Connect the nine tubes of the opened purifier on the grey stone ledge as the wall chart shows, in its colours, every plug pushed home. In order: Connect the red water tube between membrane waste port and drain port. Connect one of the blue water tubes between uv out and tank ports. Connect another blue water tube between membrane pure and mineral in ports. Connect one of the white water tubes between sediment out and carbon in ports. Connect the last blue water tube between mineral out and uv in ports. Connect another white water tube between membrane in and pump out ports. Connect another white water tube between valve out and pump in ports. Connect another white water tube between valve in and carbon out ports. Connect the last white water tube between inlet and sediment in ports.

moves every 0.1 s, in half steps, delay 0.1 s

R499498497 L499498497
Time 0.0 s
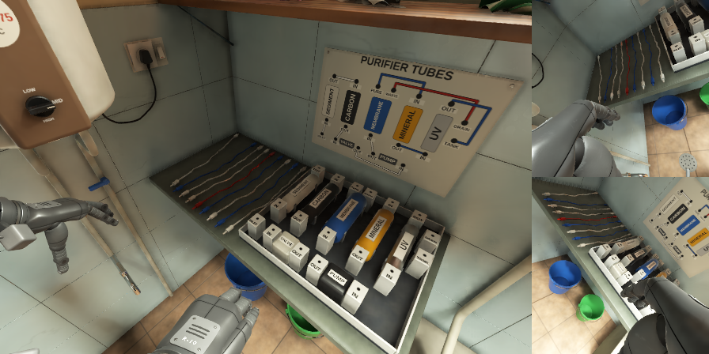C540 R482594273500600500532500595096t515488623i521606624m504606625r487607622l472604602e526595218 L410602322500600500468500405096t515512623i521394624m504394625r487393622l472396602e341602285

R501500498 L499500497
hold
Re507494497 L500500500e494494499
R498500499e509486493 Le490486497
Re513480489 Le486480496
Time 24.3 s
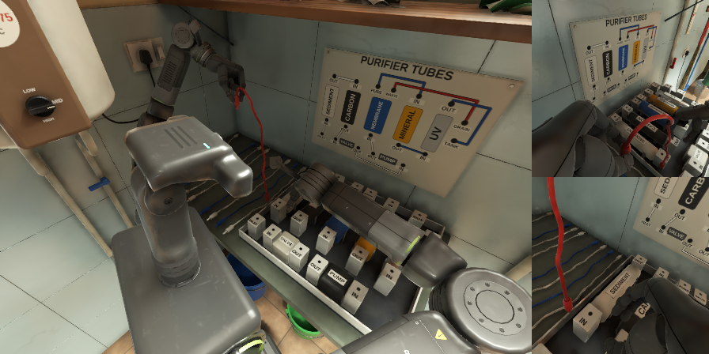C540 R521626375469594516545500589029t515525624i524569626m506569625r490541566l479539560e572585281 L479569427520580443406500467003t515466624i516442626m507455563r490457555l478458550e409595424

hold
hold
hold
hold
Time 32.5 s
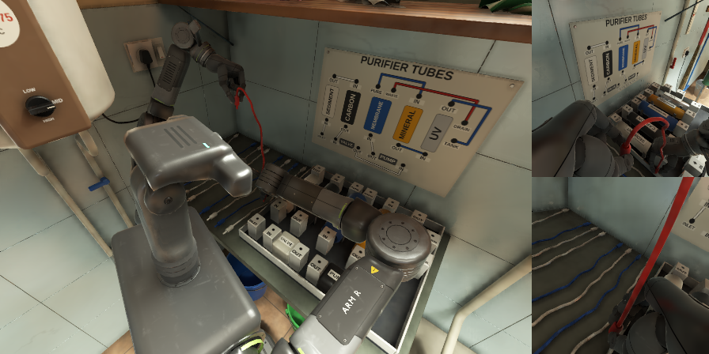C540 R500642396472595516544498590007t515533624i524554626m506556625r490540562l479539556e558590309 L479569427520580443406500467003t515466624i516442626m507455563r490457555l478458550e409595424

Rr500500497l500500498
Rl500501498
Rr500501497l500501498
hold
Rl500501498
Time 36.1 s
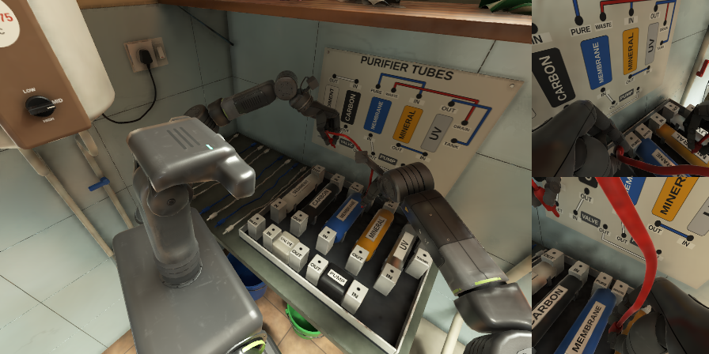C540 R577623370476595520564500577007t515533624i524554626m506556625r490543556l478541551e578591264 L556599409526583451411501454000t500459620i518451623m507455563r490457555l478458550e447591427

R620498455500512500500 L604564471503494499500e582504479
R620502455500510500500t503517494 L603568473503494499500t520476490i503514491
R619508457500510500500t503519493i498490496m500492496 L597572474504492498500
R615516459498510499500 L591576477504492500500i502509495
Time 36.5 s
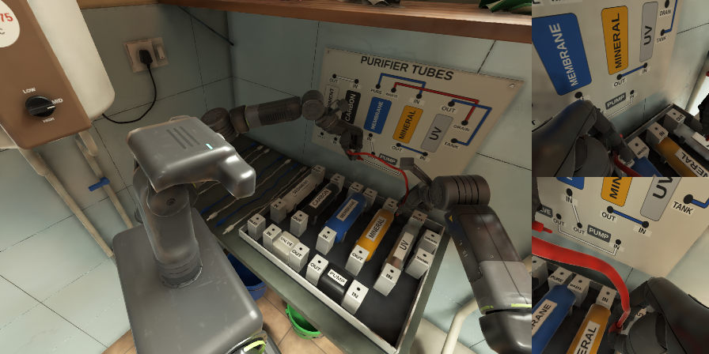C540 R600623362477595522569500572006t515534624i524554626m506556625r490543556l478541551e579594258 L576611403527584453413501451000t502451618i520467614m507455563r490457555l478458550e463592423

R607522461498510499500 L580578483503492499500t515480491i501506497
R592528467498510499500t503518494m499491496 L567574486503494499500
R567528475 L546560490i501507496
R543522483501506498500 L527542493503496499500i502508495
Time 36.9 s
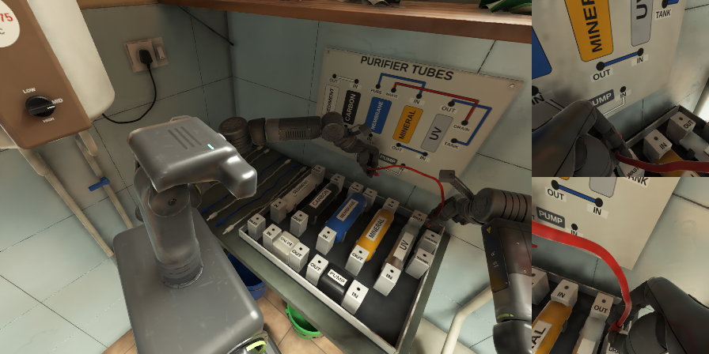C540 R620628355478595522573501568005t515534624i525554626m506556625r490543556l478541551e579598257 L591626400529585456415502448000t503451618i520467616m507455563r490457555l478458550e476597418

R519510492 L510520499t514483493i501505497
Lt514490497i500499501m500500499r499499500
L497498501t513496500i499493504
hold
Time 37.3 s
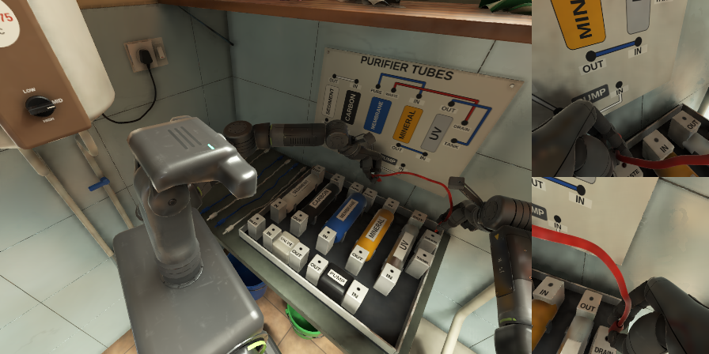C540 R624630353479595523575500567005t515534624i525553626m506556625r490543556l478541551e580600257 L593630400530585457415502447000t503452619i520466617m507455563r490457555l478458550e479599417

hold
Li499495503
hold
R495496501 L495498501
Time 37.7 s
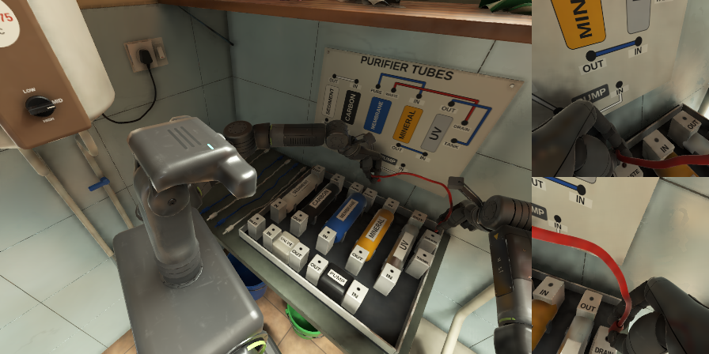C540 R624631354479595523575500567005t515534624i525553626m506556625r490543556l478541551e580600257 L593631400530585457415502447000t503453620i520465618m507455562r489456555l478458550e479599416

hold
hold
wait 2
R497494498 L491494499
R495486497 L480490498e484488507
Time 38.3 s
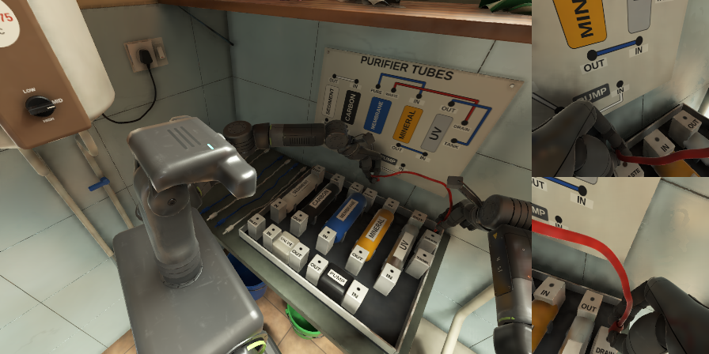C540 R623630354479595523575500567005t515534624i525553626m506556625r490543556l478541551e580600257 L593631400530585457415502447000t503453620i520465618m507455562r489456555l478458550e479600417

R490472497 L464482495498500499500
R486458496500498500500 L450478491497500498500
R478438494 L439474489497500498500
R469424493498496499500 L432474489497500498500
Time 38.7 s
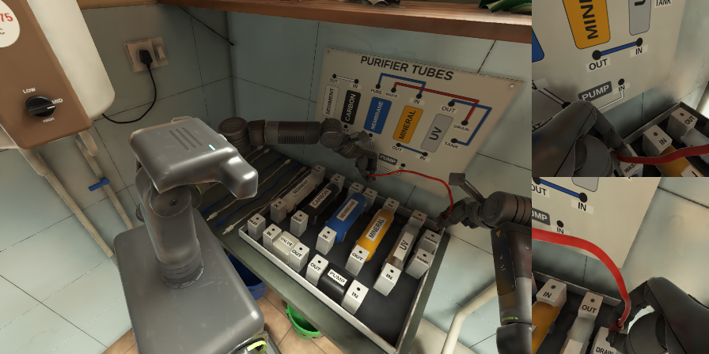C540 R622625353479595523574500567005t515534624i525553626m506556625r490543556l478541551e579597257 L586628399530585456416503446000t503453620i520465618m507455562r489456555l478458550e471597421

R456412492498494499500 L430474488496500500500
R445408490498492499500e489452498 L428474487496498500500t513492498i500498501m500500501
R436408490498490499500e486450492 L428476487t513488497i500501500l500501501
R431412487498488499500 L428476487497500498500t513490497i500499500
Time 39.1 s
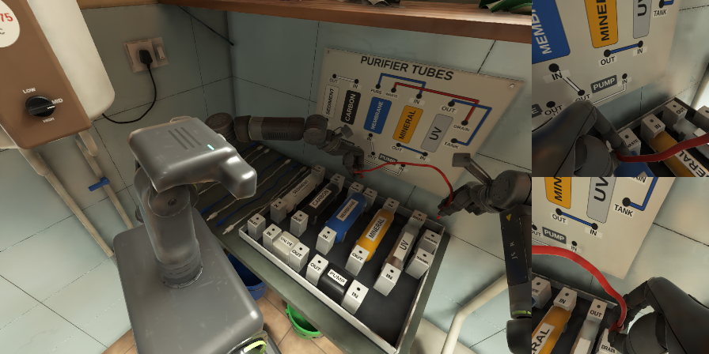C540 R615612352479595521572501569005t515534624i525553626m506556625r490543556l478541551e578592256 L575624397531583454416502446000t504453620i520465618m507455562r489456555l478458550e463596424

R425420485498484499500 L428478487t512493499i499496503
R423422484498482499500e493484496 L431478487496500500500e442494512
R420424485499480497500e488468493 L431478487496500500500t511500500i498490504m500501502r500501502l501500501e441492509
R420426482499480497500 L429478486t509511503i497478506m500501506r500501504l501501503
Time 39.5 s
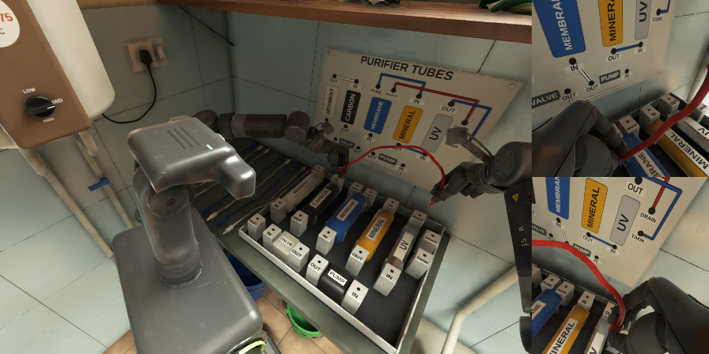C540 R602596349478596519565500576005t515534624i525553626m506556625r490543556l478541551e576584254 L562620395533582453416502445000t504454621i519463619m507455563r489456556l478459551e451595427

R416426480498478499500 L428480485496500500500t507519503i496471506m500501510r501503508l501503506
R415428479498476499500 L429480483t508521503i497471504m500501509r500502505l501502507
R416428480498474499500 L429484483496498500500t505514502i498483502r500501503
R420430478498472499500 L431486482i499494500r500500502
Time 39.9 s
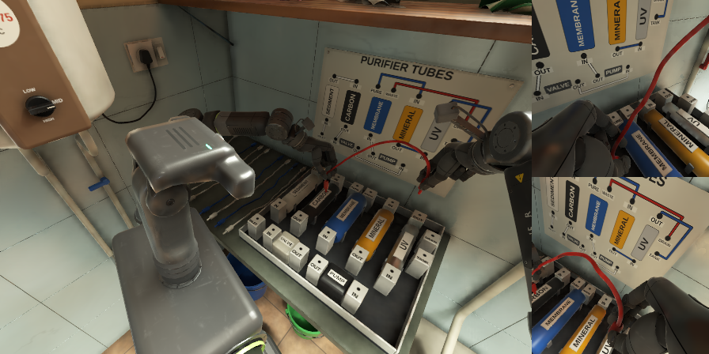C540 R586582346477596515554500584005t515534624i525554626m506556625r490543556l478541551e573578252 L549616392533581451417501445009t512470624i516437625m507456572r490459562l479461557e439595429

R428432476498472499500 L437492481497500498500t501501500r500500502l500500501
R438436475500474500500 L444496481r500500502
R455448478500480500500 L456502483497500501500r500500502
R471464483500486500500 L470502487497500501500
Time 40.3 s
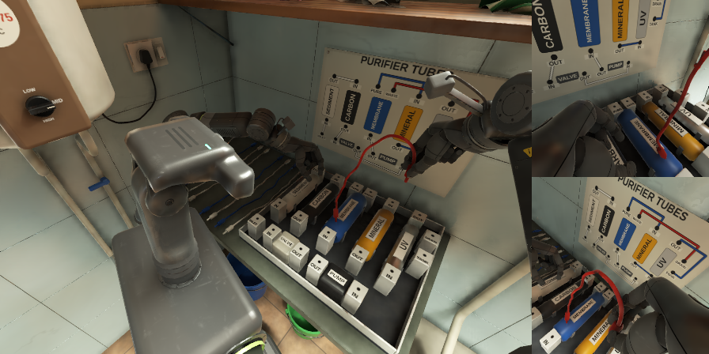C540 R572570342476597510538500592005t515534624i525554626m506556625r490543556l478541551e570572254 L537615389535579450417501444017t515476624i515431625m507457574r490459565l478461559e428597429

R486480489t501517494i497490496 L486502492
hold
hold
hold
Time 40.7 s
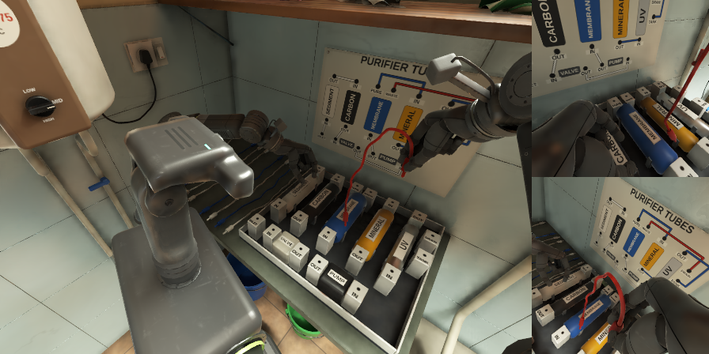C540 R569565340476597508533500595005t515534624i525554626m506556625r490543556l478541551e569571254 L533615388535579449417500444017t515476624i515431625m507457574r490459566l478461559e425598429

R498498499
hold
L499498495
hold
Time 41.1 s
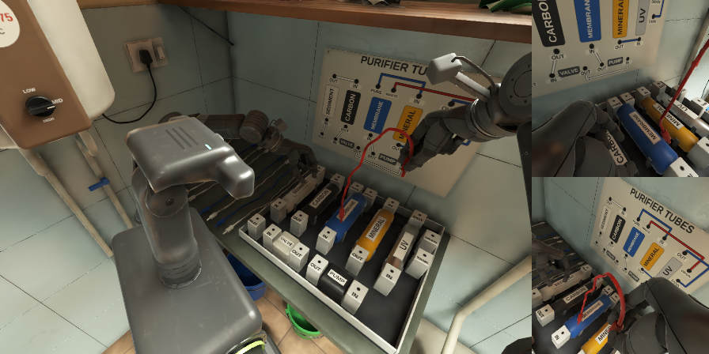C540 R569565340476597508533500595005t515534624i525554626m506556625r490543556l478541551e569570254 L533615388535579449417500444017t515476624i515431625m507457574r490459566l478461559e425598429

hold
hold
hold
hold
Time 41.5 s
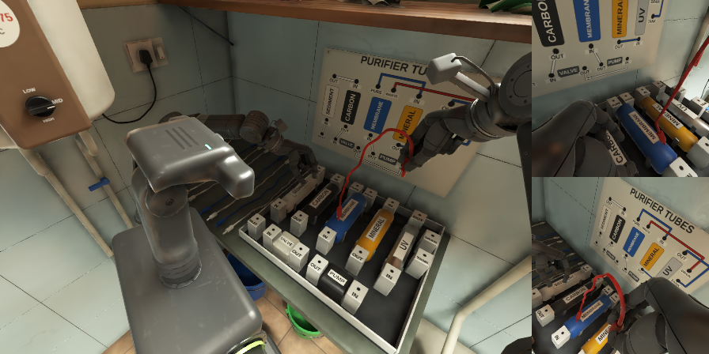C540 R569565340476597508533500594005t515534624i525554626m506556625r490543556l478541551e569570254 L533615387534579449417500444017t515476624i515431625m507457574r490459566l478461559e425598429

hold
hold
hold
hold
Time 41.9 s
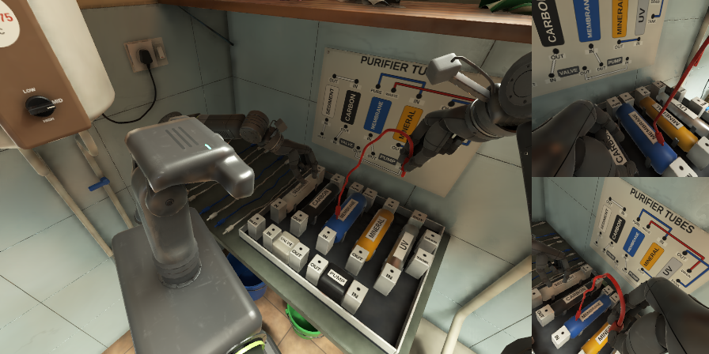C540 R569565340476597508533500594005t515534624i525554626m506556625r490543556l478541551e569570254 L533615387535579449417500444017t515476624i515431625m507457574r490459566l478461559e425598429

hold
hold
hold
hold
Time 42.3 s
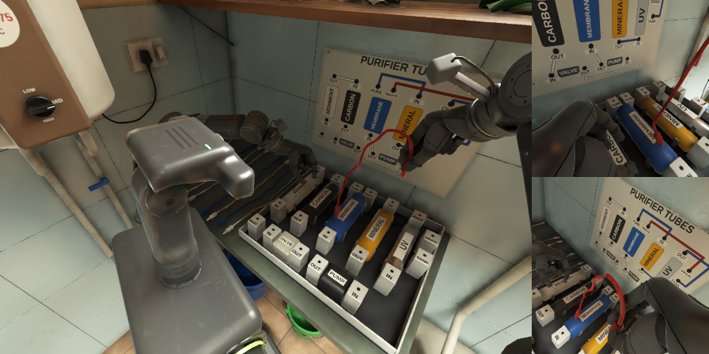C540 R569565340476597508533500594005t515534624i525554626m506556625r490543556l478541551e569570254 L533615387535579449417500444017t515476624i515431625m507457574r490459566l478461559e425598429

hold
L507506500496500500500
L516516500487502502500
L529532499477502503500e517510503
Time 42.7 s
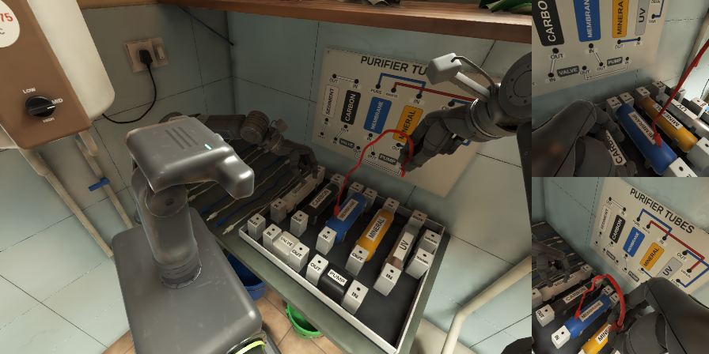C540 R569565340476597508533500594005t515534624i525554626m506556625r490543556l478541551e569570254 L534617387534577446417498444017t515476624i515431625m507457574r490459566l478461559e426598429

L539542498470504503500
L545552494465504505500
L547554491462504505500
L548550487462504505500
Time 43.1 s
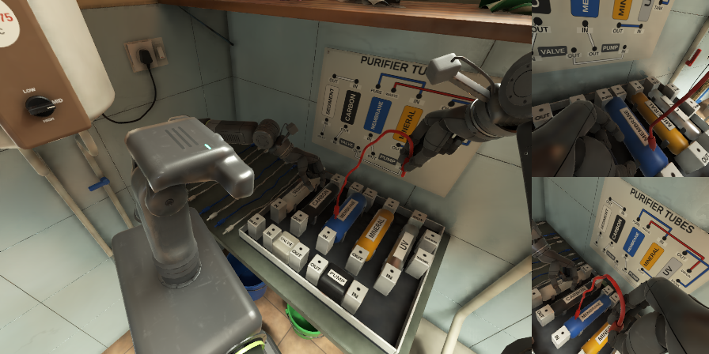C540 R569565340476597508533500594005t515534624i525554626m506556625r490543556l478541551e569570254 L541624386531567432416486448017t515476624i515431625m507457574r490459566l478461559e430601430

L546546478465504505500
L542536469470504503500
L537528462476502502500
L530514457486502501500e541504497
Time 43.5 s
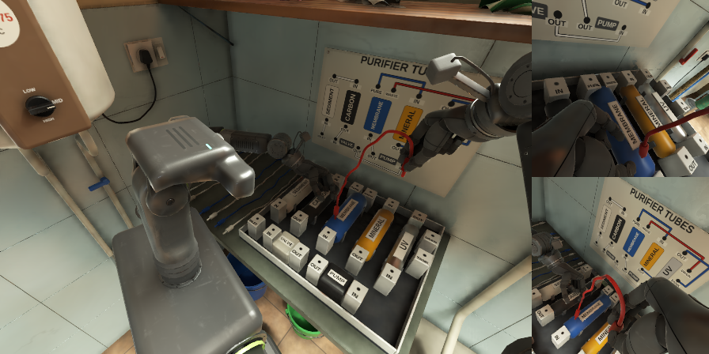C540 R569565340476597508533500594005t515534624i525554626m506556625r490543556l478541551e569570254 L550632382526551418415472455017t515476624i515431625m507457574r490459566l478461559e439607430

L524506456493500500500
L517498464
L509500473
L504500486
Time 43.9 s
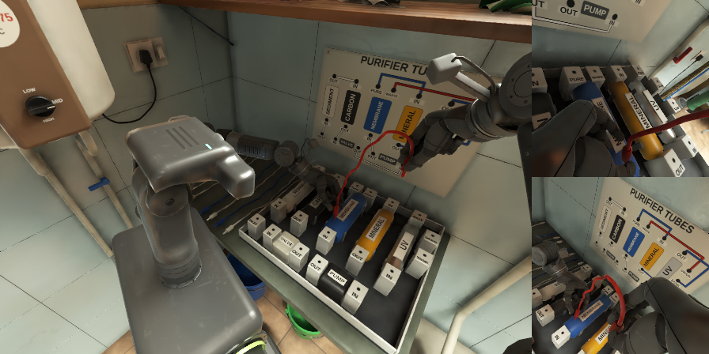C540 R569565340476597508533500594005t515534624i525554626m506556625r490543556l478541551e569570254 L555634374526547416415470457017t515476624i515431625m507457574r490459566l478461559e446607430

hold
Rt501516495i496489496m500491495
hold
hold
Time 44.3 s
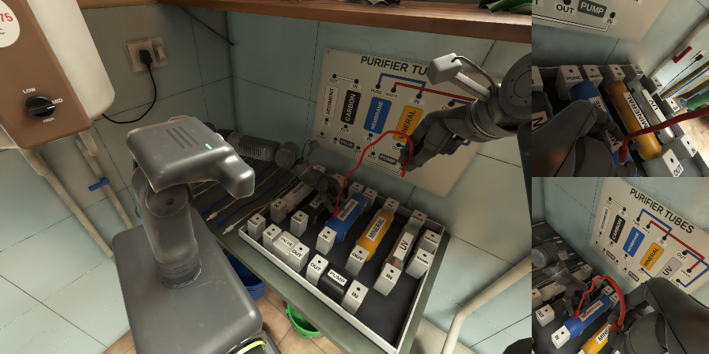C540 R569565340476597508533500594005t515534624i524554626m506556625r490543556l478541551e569570254 L555634373526547416415470457017t515476624i515431625m507457574r490459566l478461559e447607430

L497500498
L495504497t500498500i500502500
Lt500495500i500504500
hold
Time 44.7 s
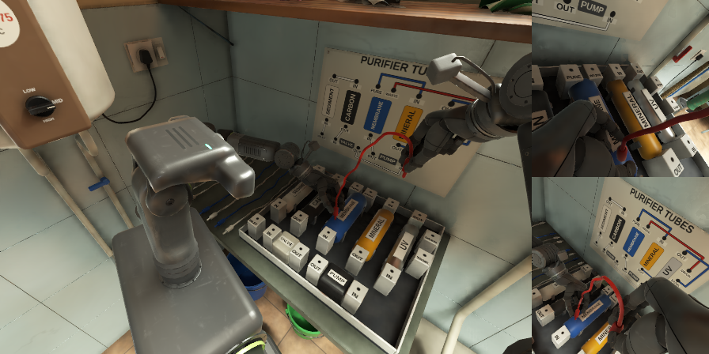C540 R569565340476597508533500594006t515534624i523554626m506555625r490543556l478541551e569570254 L554635373526547416415470457015t515474624i515432625m507457574r490459566l478461559e446607430

Lt500496500i500504500
Lt500496500i500504500
Li500504500
Lt500496500i501504500
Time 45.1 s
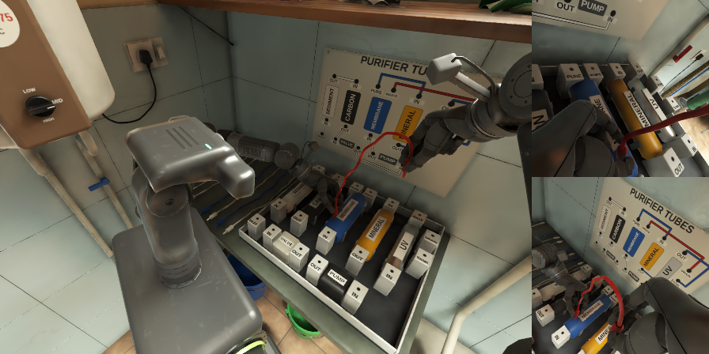C540 R569565340476597508533500594006t515534624i523554626m506555625r490543556l478541551e569570254 L554635373526547416415470457008t515469624i515436625m507457574r490459566l478461559e446607430

Lt500496500i501504500
Lt500496500i501504500
Lt500496500i500504500
Lt500499500i500501500
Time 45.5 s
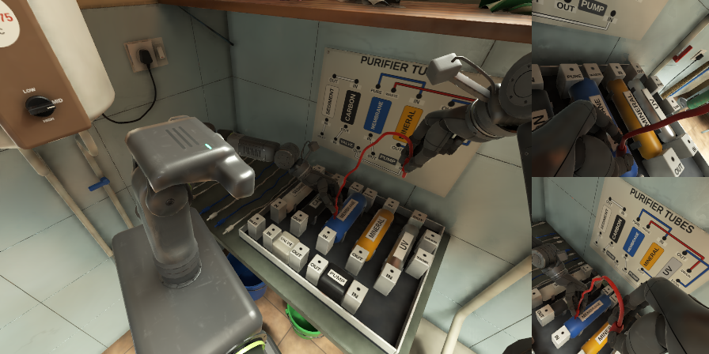C540 R569565340476597508533500594006t515534624i523553626m506555625r490543556l478541551e569570254 L554635373526547416415470457002t515466624i516440626m507457574r490459566l478461559e446607430

Lt501493497i501507497m500500499r500500499l501500499
Rt500517494 Lt501488495i502512495m500500497r500500497l501500497
Lt501487495i502513495
Lt500491497i501509497m500500497r500500497
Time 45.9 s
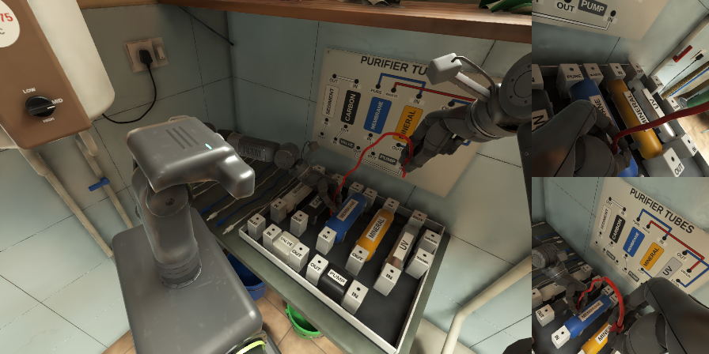C540 R569565340476597508533500594006t515534624i523553626m506555625r490543556l478541551e569570254 L554635373526547416415470457000t516459622i517447623m507457572r490459564l479461558e446607430

Lt501490497i502509497m500500497r500500497l501499497
Lt499503503i499496503m499500503r500500503l500500503
Lt499502502i499498502
Lt499500502i499500502
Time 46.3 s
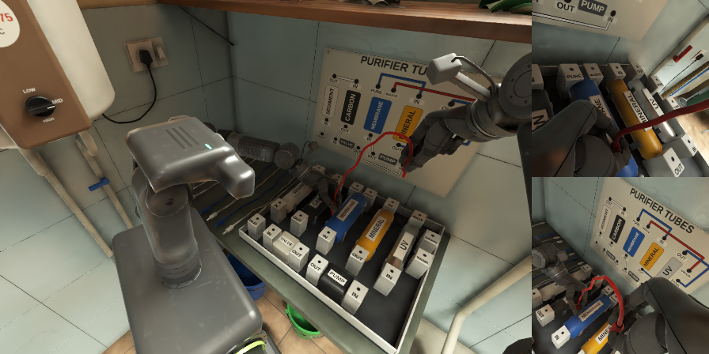C540 R569565340476597508533500594005t515534624i523553626m506555625r490543556l478541551e569570254 L554635373526547416415470457000t515460623i517446625m506457572r490460563l479461557e446607430

Lt500496500i500504500
Lt501494498i501507498
Lt502484494i503517493m501500497r500500497l500500498
Lt502483494i503517493l501500497
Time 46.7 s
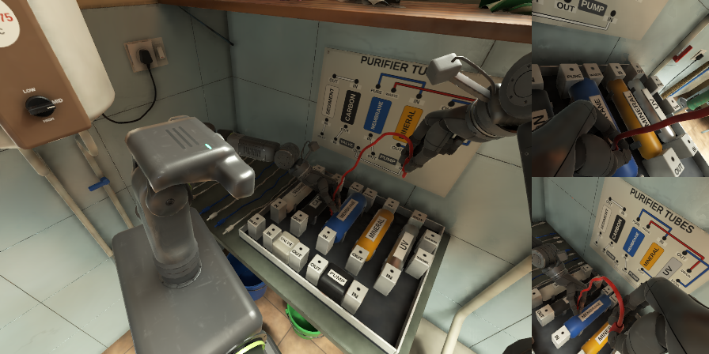C540 R569565340476597508533500594005t514534624i523553626m506556625r490543556l478541551e569570254 L554635373526547416415470457000t515459624i516448626m506457574r490459566l479461559e446607430

Lt501488496i502511496m500500497r500500497
Lm500500497r500500497l501499497
Lm500500497r500500497
Lm500500497l500500498
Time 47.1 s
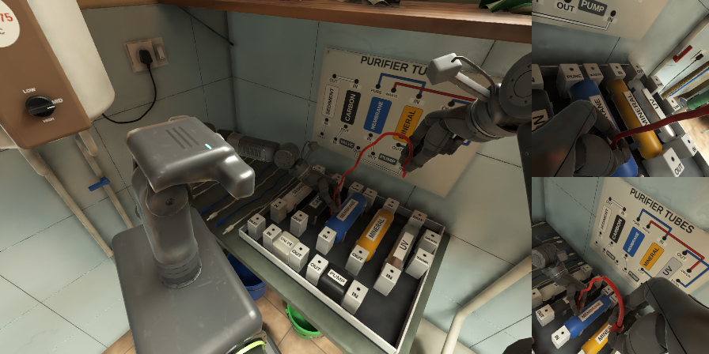C540 R569565340476597508533500594005t514534624i523553626m506556625r490543556l478541551e569570254 L554635373526547416415470457000t515457624i517448626m506457570r490459562l479461556e446607430

Lm500500497r500500497l500500498
Lm500500497l500500498
Lm500500497r500499497l500499498
Lm500500497l500499498
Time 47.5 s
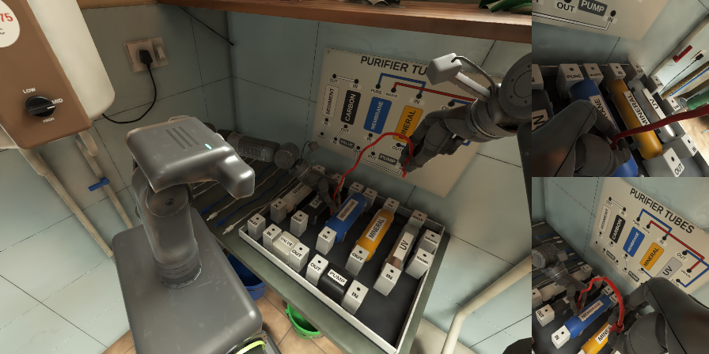C540 R569565340476597508533500594005t514534624i523553626m506556625r490543556l478541551e569570254 L554635373526547416415470457000t515457624i517448626m506457566r490459559l479460553e446607430

Lm500499498
Lr499499499l500499499
Lm500499499
Lm500499499r500499499
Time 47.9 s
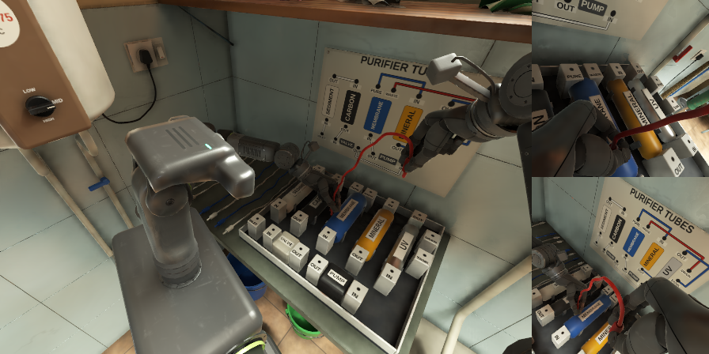C540 R569565340476597508533500594005t514534624i523553626m506556625r490543556l478541551e569570254 L554635373526547416415470457000t515457624i517448626m506456563r490458557l478459551e446607430

Lr500499499
hold
hold
hold
hold
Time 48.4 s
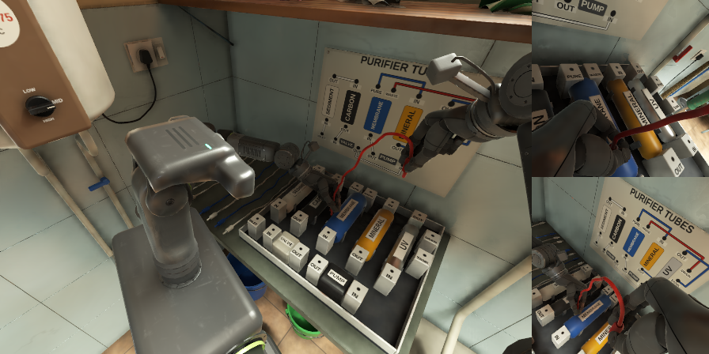C540 R569565340476597508533500594005t514534624i523553626m506556625r490543556l478541551e569570254 L554635373526547416415470457000t515457624i517448626m506455563r490457556l478459551e446607430

hold
hold
hold
hold
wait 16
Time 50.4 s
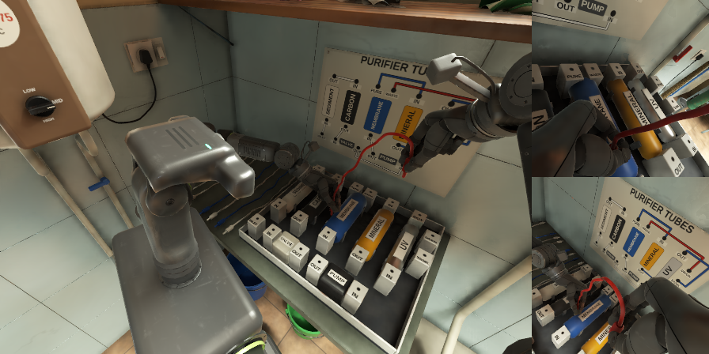C540 R569565340476597508533500594005t514534624i523553626m506556625r490543556l478541551e569570254 L554635373526547416415470457000t515457624i517448626m506455563r490457556l478459551e446607430

hold
hold
hold
hold
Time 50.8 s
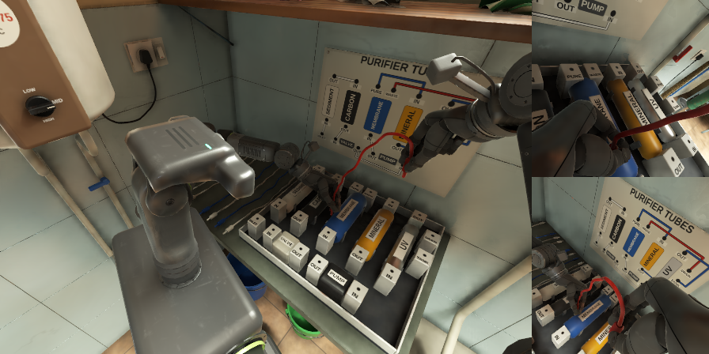C540 R569565340476597508533500594005t514534624i523553626m506556625r490543556l478541551e569570254 L554635373526547416415470457000t515457624i517448626m506455563r490457556l478459551e446607430

Lt501490496i502510496
Lt501501500i500497501m500503508
Lt500522504i501474504m499498534r500501502l500500501
Lt498537503i501460502m498471556r500501504
Lt501543500i504456498m499446552r500502507l501502505
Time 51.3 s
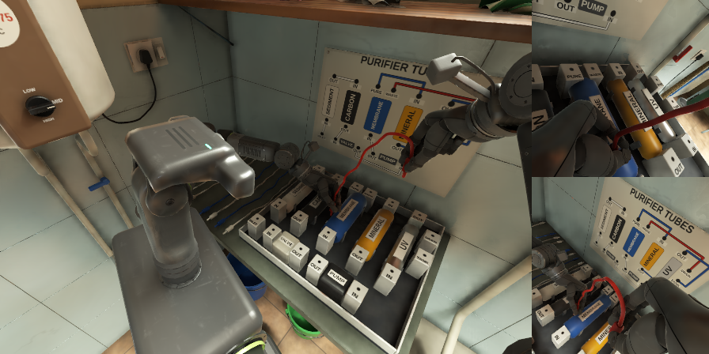C540 R569565340476597508533500594005t514534624i523553626m506556625r490543556l478541551e569570254 L554635373526547416415470457000t515461625i517441627m507459574r490458556l478459551e446607430

Lt501532497i505473497m500442529r500501505l501502507
Ri498490496m499491496 Lt501522495i505484496m502464507
Lt500512497m501483500r500500502
Li502496499m501494499r500500502l500500502
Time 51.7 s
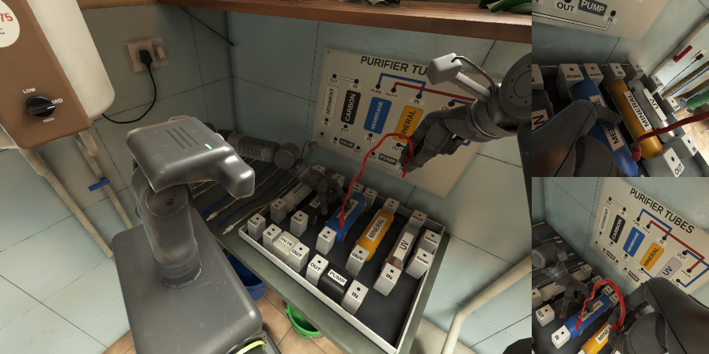C540 R569565340476597508533500594005t514534624i523553626m506556625r490543556l478541551e569570254 L554635373526547416415470457092t515506625i522398626m505400626r490459563l479461558e446607430

Lr500500502
Lr500500502
hold
hold
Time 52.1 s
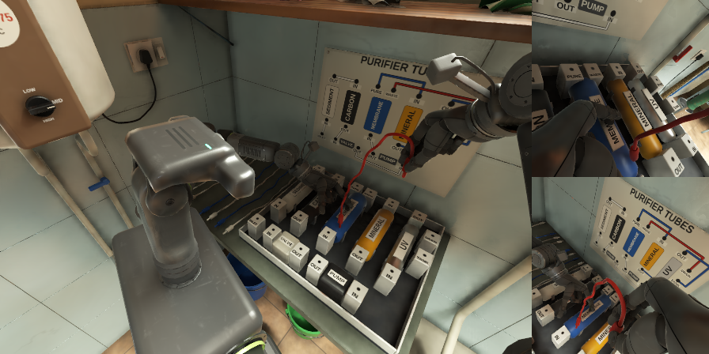C540 R569565340476597508533500594005t514534624i524553626m505556625r490543556l478541551e569570254 L554635373526547416415470457096t515512623i524394624m506394625r490459565l478461560e446607430

hold
hold
hold
hold
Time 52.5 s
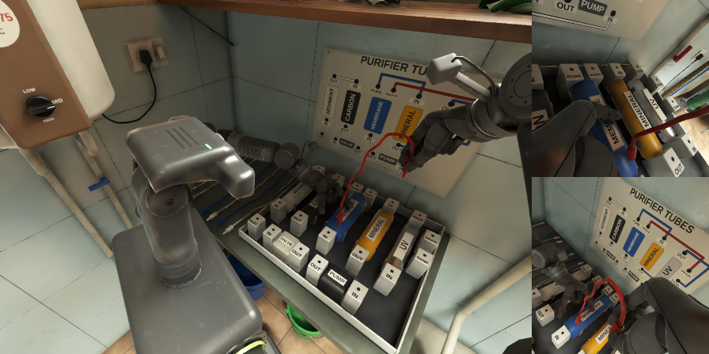C540 R569565340476597508533500594005t514534624i524553626m505556625r490543556l478541551e569570254 L554635373526547416415470457096t515512623i524394624m506394625r490459566l479461560e446607430

hold
hold
hold
hold
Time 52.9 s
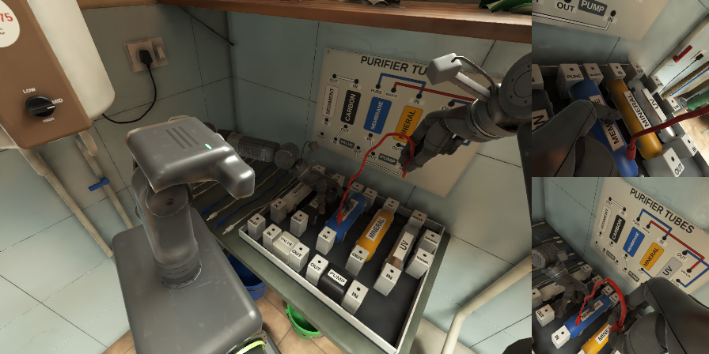C540 R569565340476597508533500594005t514534624i524553626m505556625r490543556l478541551e569570254 L554635373526547416415470457096t515512623i524394624m506394625r490459566l479461560e446607430

hold
hold
hold
hold
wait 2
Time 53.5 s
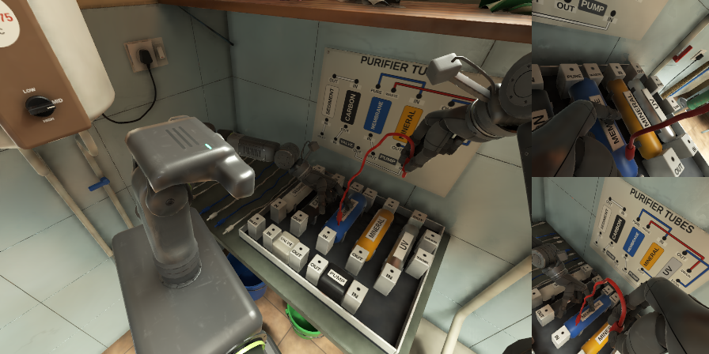C540 R569565340476597508533500594005t514534624i524553626m505556625r490543556l478541551e569570254 L554635373526547416415470457096t515512623i524394624m506394625r490459566l479461560e446607430

hold
Rt503519494i497489496
hold
hold
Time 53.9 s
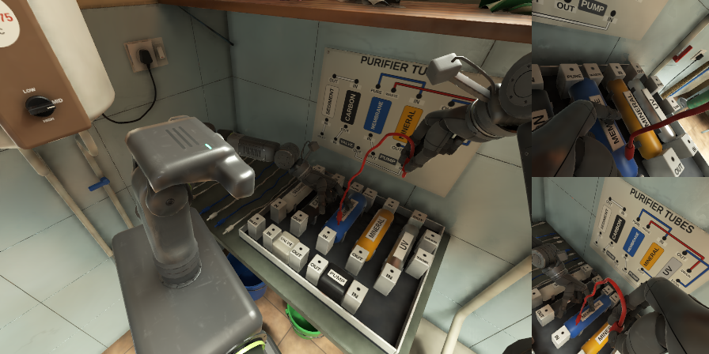C540 R569565340476597508533500594005t515535624i524553626m505556625r490543556l478541551e569570254 L554635373526547416415470457096t515512623i524394624m506394625r490459566l479461560e446607430

hold
hold
Rt502519493m500490495
hold
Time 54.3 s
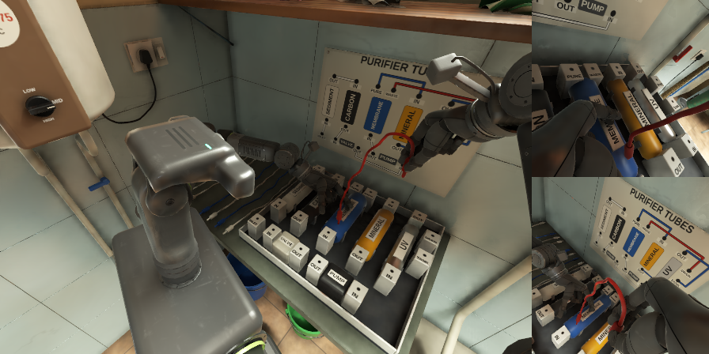C540 R569565340476597508533500594005t515535624i524553626m505556626r490543556l478541551e569570254 L554635373526547416415470457096t515512623i524394624m506394625r490459566l479461560e446607430

hold
hold
hold
hold
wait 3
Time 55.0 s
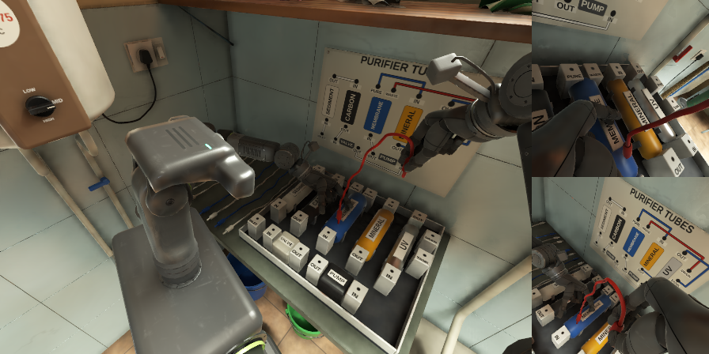C540 R569565340476597508533500594005t515535624i524553626m505556626r490543556l478541551e569570254 L554635373526547416415470457096t515512623i524394624m506394625r490459566l479461560e446607430

hold
hold
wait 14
Lt500496501i500504501m500505500
L499498497502500501500t500491501i500510501m500510500
